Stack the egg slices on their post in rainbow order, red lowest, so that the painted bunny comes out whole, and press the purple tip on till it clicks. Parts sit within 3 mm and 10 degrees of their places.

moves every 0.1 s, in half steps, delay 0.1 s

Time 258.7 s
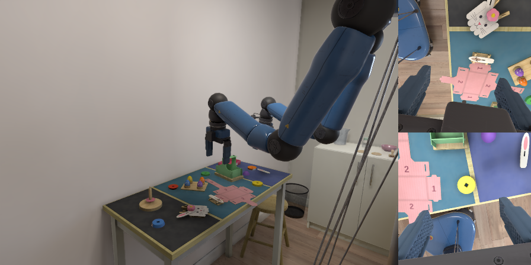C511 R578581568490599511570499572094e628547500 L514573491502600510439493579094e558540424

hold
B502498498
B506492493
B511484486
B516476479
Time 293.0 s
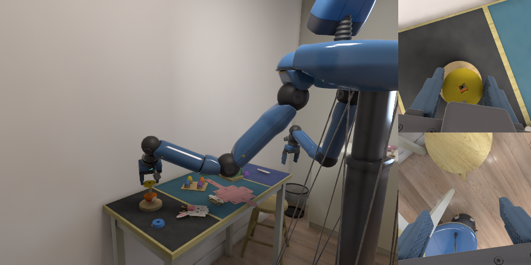C511 R650630651495599514592499539094e670596568 L438608513484586548595500531057e525577485

hold
L501506502
L501510502502500500500
L501514502
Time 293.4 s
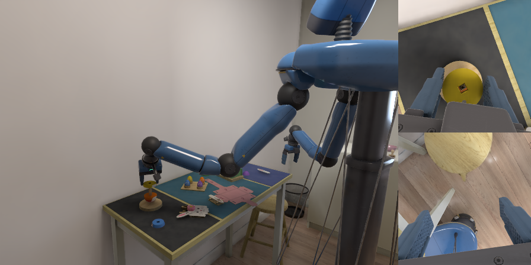C511 R650630651495599514592499539094e670596568 L439609513484586549595500531057e525578485

L502518500
L502524500
L500526498
L500532500
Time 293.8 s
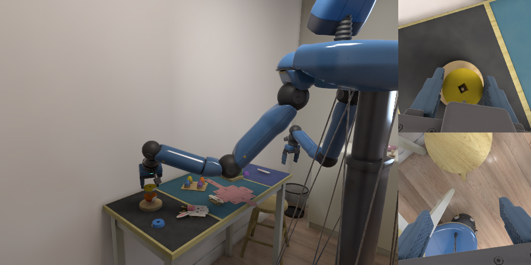C511 R650630651495599514592499539094e670596568 L439613513484586549595500531057e526579485

L500534500
L500528500
L500516500500500500521
hold
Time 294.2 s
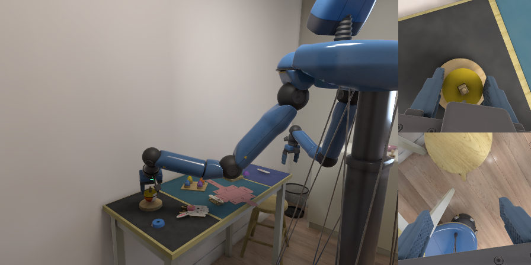C511 R650630651495599514592499539094e670596568 L439619513484586549595500531057e527579485

hold
hold
hold
hold
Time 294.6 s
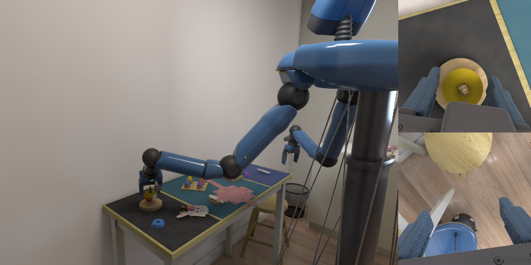C511 R650630651495599514592499539094e670596568 L439620513484586549595500531078e527579485

hold
hold
L500488500500496500500
L500474500500490500500
L504454507500482500500
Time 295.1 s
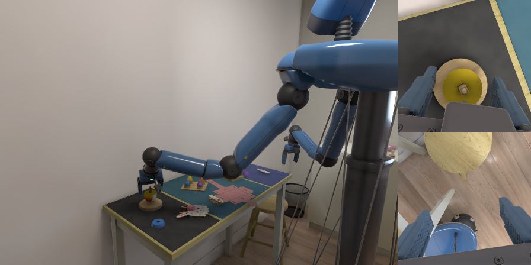C511 R650630651495599514592499539094e670596568 L439617513482586548594500535078e528580485

L512436519500474500500
L525432541500468500500
L540438558500464500500
L549456571500462500500
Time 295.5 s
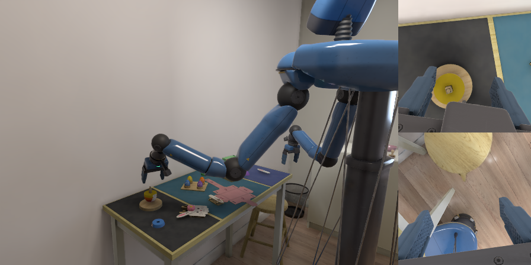C511 R650630651495599514592499539094e670596568 L442605520473586544585500553078e532583488

L554474578500462500500
L555490582500462498500
L555498582502462499500
L555506581502462500500
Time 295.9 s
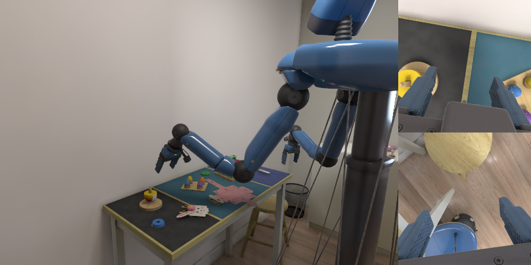C511 R650630651495599514592499539094e670596568 L456600539460586533563500578078e545590499

L556512579500462500500
L558514579500462500500
L557518581500462500500
L555520581500462500500
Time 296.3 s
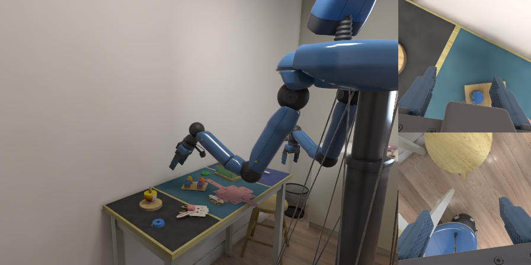C511 R650630651495599514592499539094e670596568 L467602554453586521541500591078e552592504

L556524579500462498500
L558524577502462499500
L558524577502464500500
L558524577500464500500
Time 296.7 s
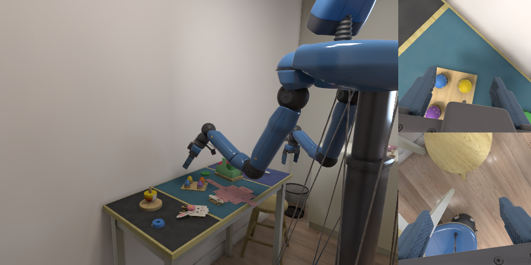C511 R650630651495599514592499539094e670596568 L481608574448586505510500600078e559591516

L558524577500462500500
L558524577500462500500
L558524577500462498500
L558524577502462499500
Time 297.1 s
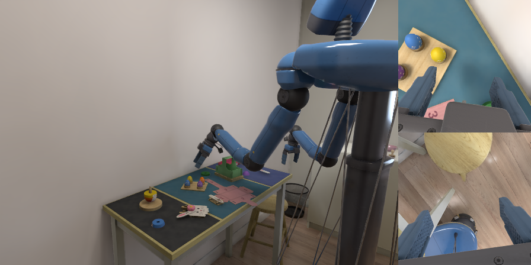C511 R650630651495599514592499539094e670596568 L494614591449586489481501598078e560584530

L559526575502462500500
L554526568502466500500
L546524558500472498500
L532518540500480498500
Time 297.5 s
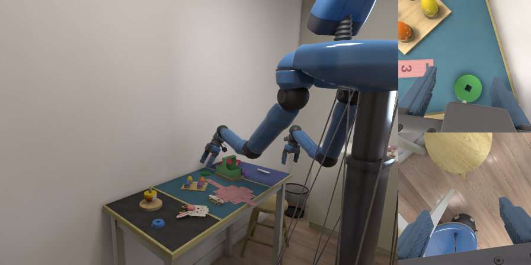C511 R650630651495599514592499539094e670596568 L505620606454585477456501590078e561573545

L517512522502488500500
L506508508502494500500
hold
hold
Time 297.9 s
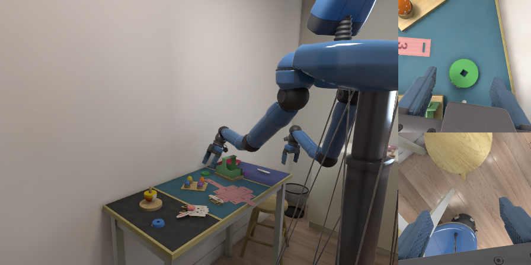C511 R650630651495599514592499539094e670596568 L508622609455585474451500587078e562569549

hold
L494506499
L489516495
L481528492
